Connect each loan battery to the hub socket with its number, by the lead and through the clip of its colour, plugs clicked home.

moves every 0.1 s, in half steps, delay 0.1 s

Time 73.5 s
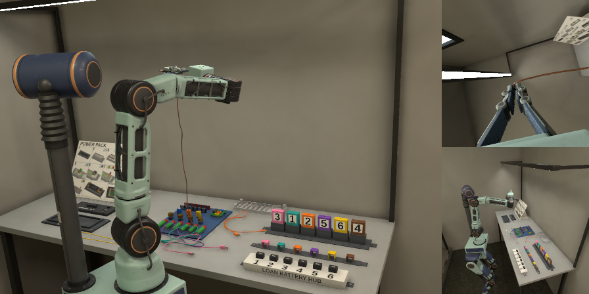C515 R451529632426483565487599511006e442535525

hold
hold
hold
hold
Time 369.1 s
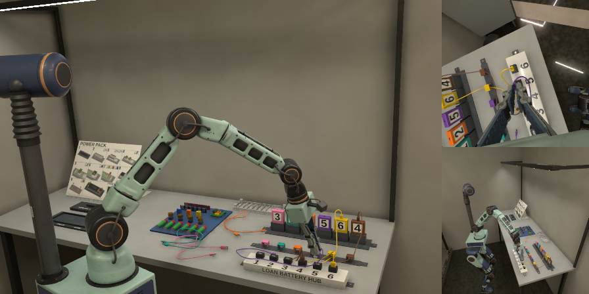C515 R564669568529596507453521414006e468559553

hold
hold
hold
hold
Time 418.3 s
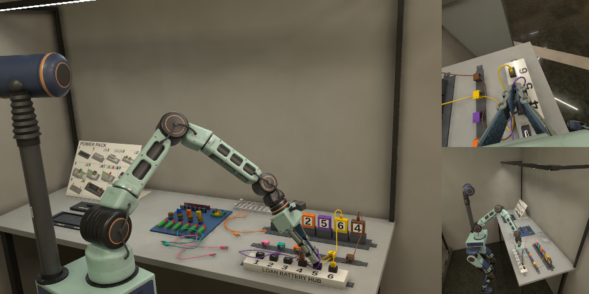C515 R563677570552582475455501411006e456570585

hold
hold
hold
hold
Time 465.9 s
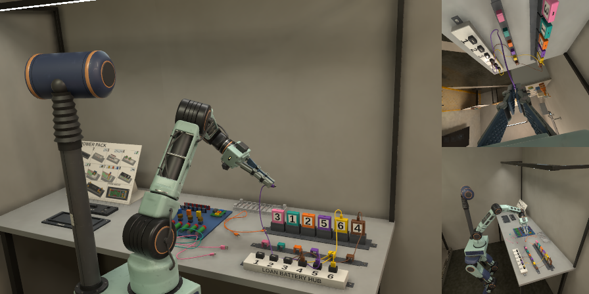C515 R532628617572558461549499587005e475556563

hold
hold
hold
hold
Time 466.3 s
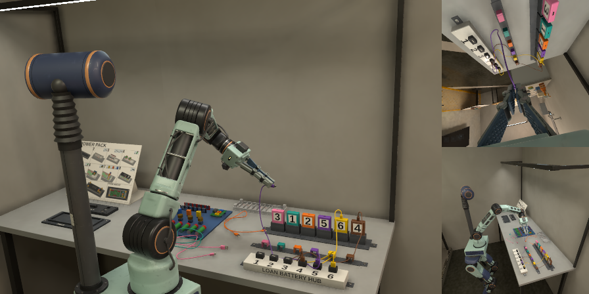C515 R532628617572558461549499587005e475556563

hold
hold
hold
hold
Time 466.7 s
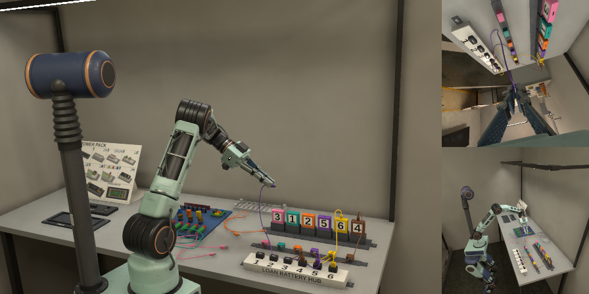C515 R532628617572558461549499587005e475556563

hold
hold
hold
hold
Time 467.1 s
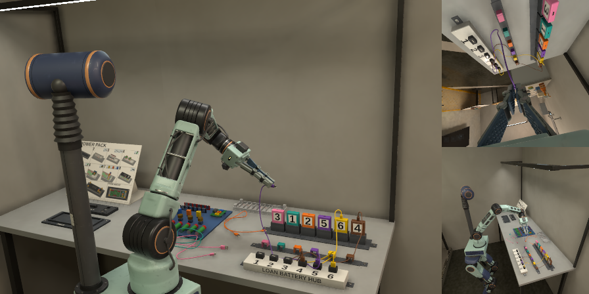C515 R532628617572558461549499587005e475556563

hold
hold
hold
hold
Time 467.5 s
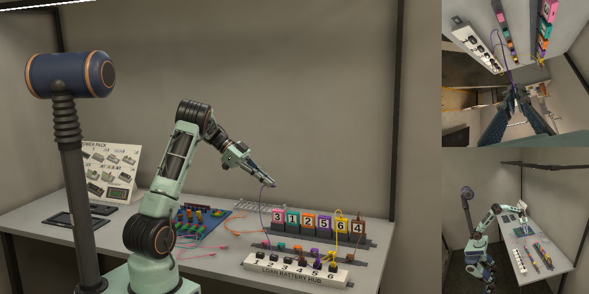C515 R532628617572558461549499587005e475556563

hold
hold
hold
hold
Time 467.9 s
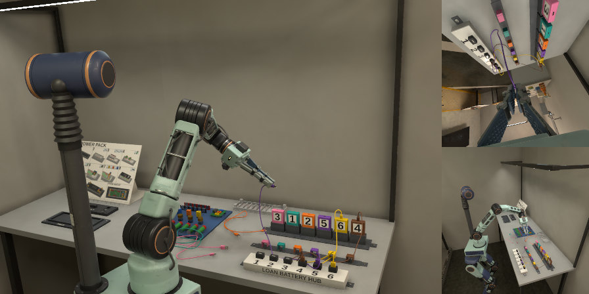C515 R532628617572558461549499587005e475556563

hold
hold
hold
hold
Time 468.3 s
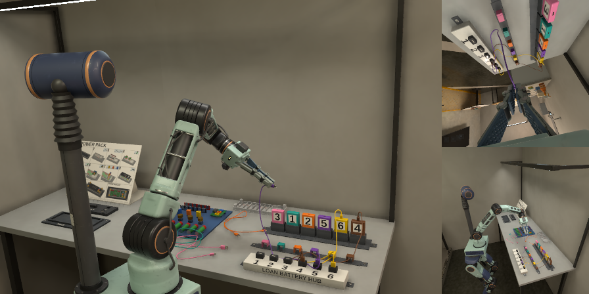C515 R532628617572558461549499587005e475556563

hold
hold
hold
hold
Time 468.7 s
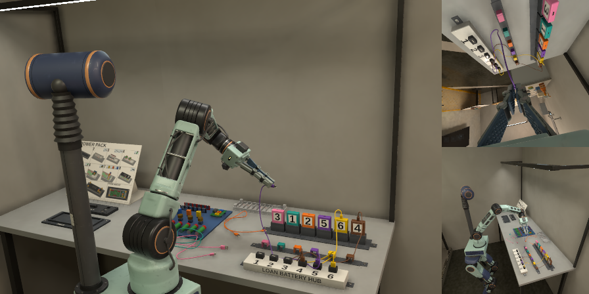C515 R532628617572558461549499587005e475556563

hold
hold
hold
hold
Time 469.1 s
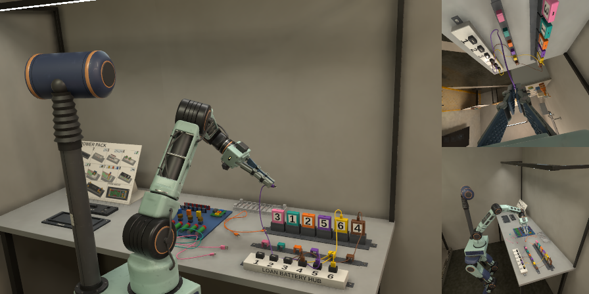C515 R532628617572558461549499587005e475556563

hold
hold
hold
hold
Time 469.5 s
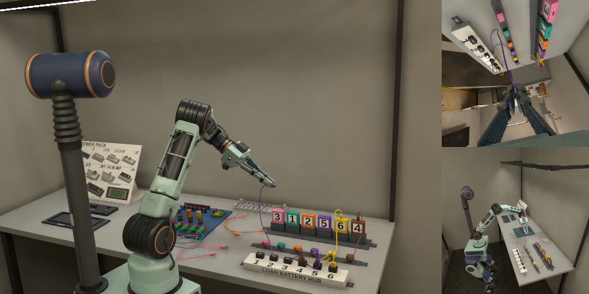C515 R532628617572558461549499587005e475556563

hold
hold
hold
hold
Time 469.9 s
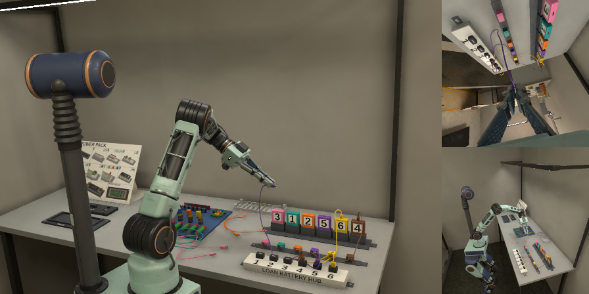C515 R532628617572558461549499587005e475556563

hold
hold
hold
hold
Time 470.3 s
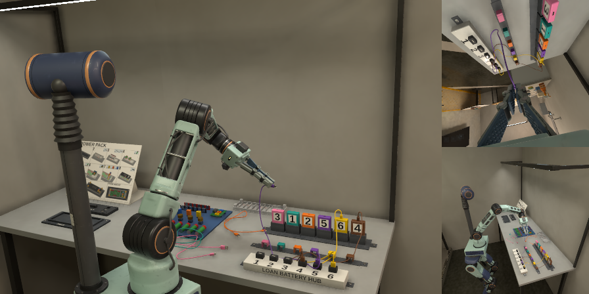C515 R532628617572558461549499587005e475556563

hold
hold
hold
hold
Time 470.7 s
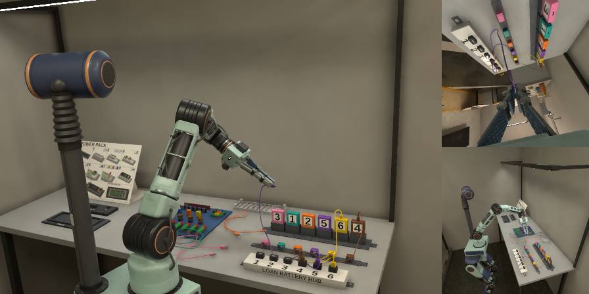C515 R532628617572558461549499587005e475556563

hold
hold
hold
hold
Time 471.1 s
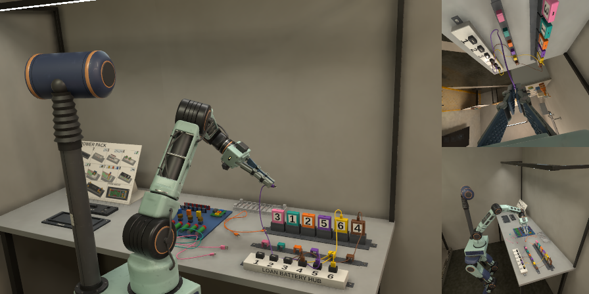C515 R532628617572558461549499587005e475556563

hold
hold
hold
hold
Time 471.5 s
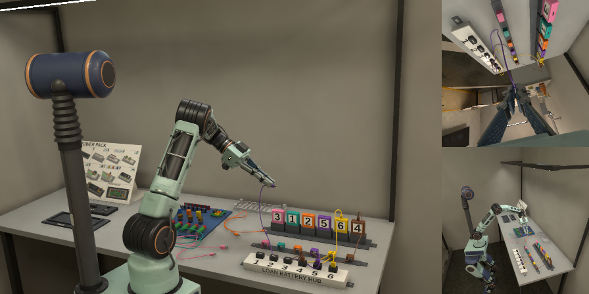C515 R532628617572558461549499587005e475556563

R488506489502496504500
R473514476504492511500
R450524457510488522500
R434536445512484529500
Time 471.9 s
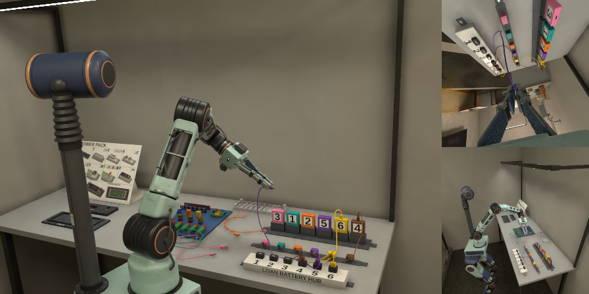C515 R528630614570562465545500590005e473550555

R435546438510482525500
R452558445505484515500
R498576466496488489500
R543590484487490460500
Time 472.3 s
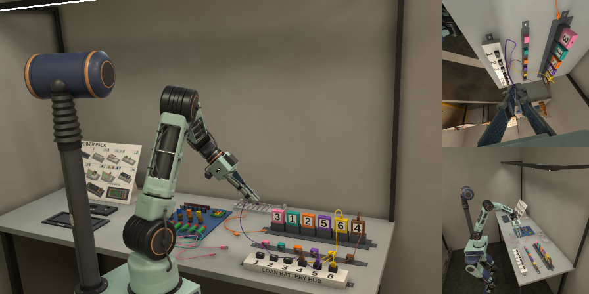C515 R517641601566572478533499595005e468544545

R568598498482490444500e548582622
R578590502483488443500
R579576498489480461500
R575556491492470485500
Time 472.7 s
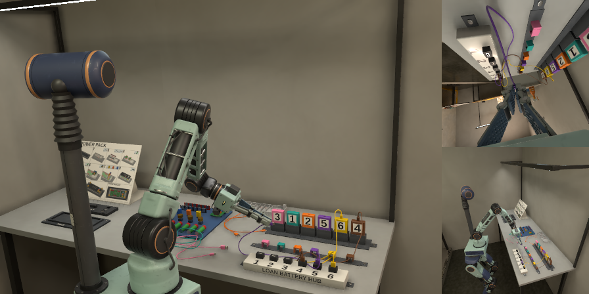C515 R532662600589540478524500597005e477562569

R574532477495462514500
R572518470497456540500
R566510467496454553500
R562508469495454551500
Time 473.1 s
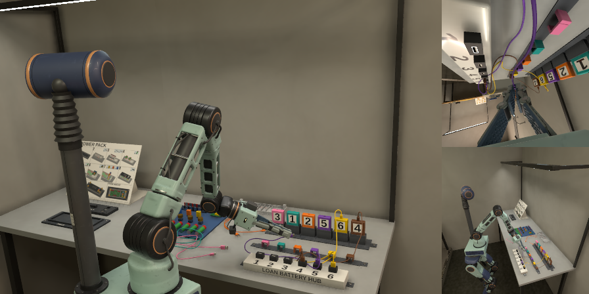C515 R548669595585553502495505600005e483552551

R547504477496466541500
R532500485496480529500
R524500494496488523500
R525500495497490521500
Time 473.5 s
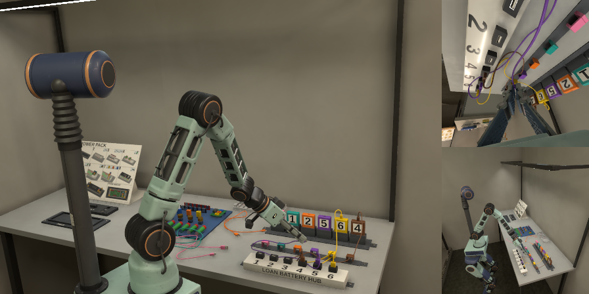C515 R557670590564575516472504596005e482547538

R527500494497490521500
R528500495496490520500
R531500495494490519500
R530500497492492522500
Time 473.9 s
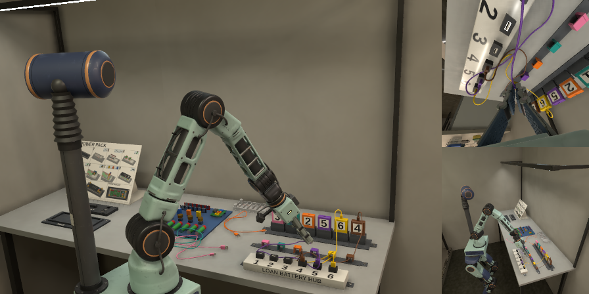C515 R563670589550585517465502594005e488548532

R527500497492492525500
R527506497498486517500
R532514494508476499500
R531518492515472486500
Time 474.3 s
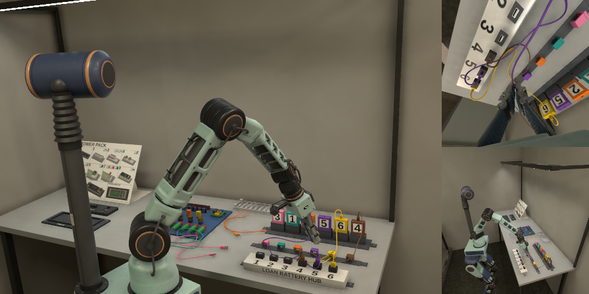C515 R569671588537591518457500590005e500554522

R519516493516476482500
R510514495516480482500
R507514498513484482500
R504516498513484482500
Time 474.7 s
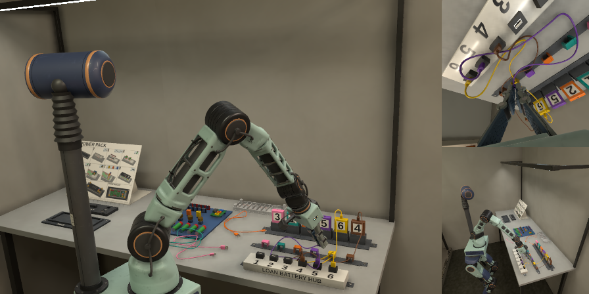C515 R574675587543583535441497581005e498553524

R507512498514482481500
R515514495522476472500
R522522487526472467500
R519518487519478472500
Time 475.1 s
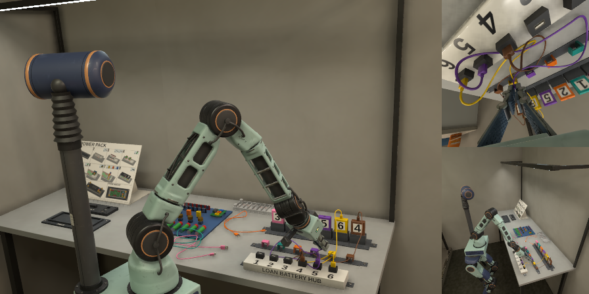C515 R576679586549568554428497569005e500558538

R512510492513488482500
hold
R501502498501498498500
hold
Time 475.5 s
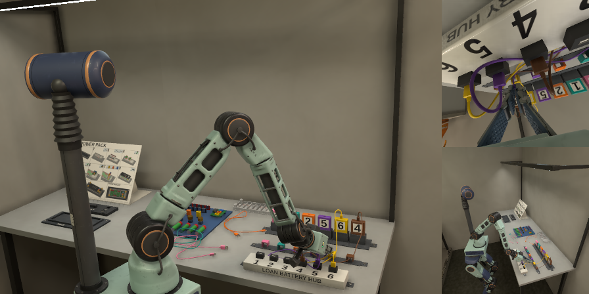C515 R578681585551558564422501562005e504562538

R500500500
hold
hold
hold
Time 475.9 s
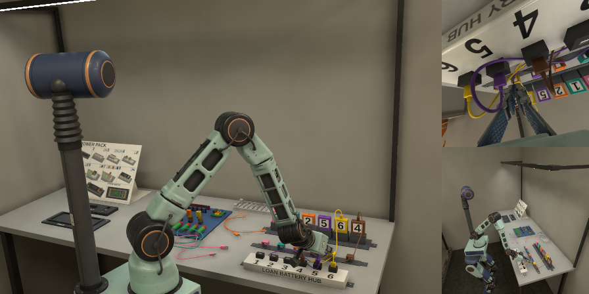C515 R578681585551558564421501562005e504562538

hold
hold
hold
hold
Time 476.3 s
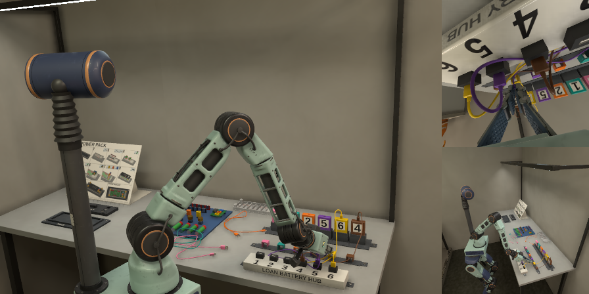C515 R578681585551558564422501562005e504562538

hold
hold
hold
hold
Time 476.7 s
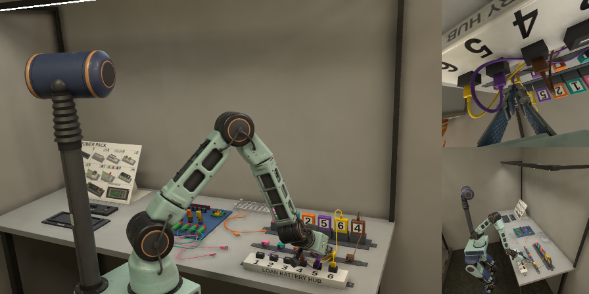C515 R578681585551558564422501562005e504562538

hold
R502500513500494500500
R505498528500486500500
R506500542500478500500
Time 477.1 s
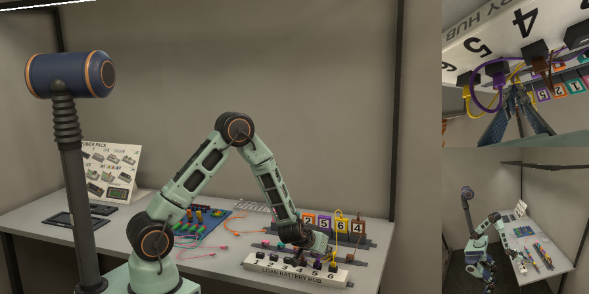C515 R578681587549558565420501559005e505562538

R505500552502474501500
R503502548502476501500
R500504537500480500500
R501514533500482500500
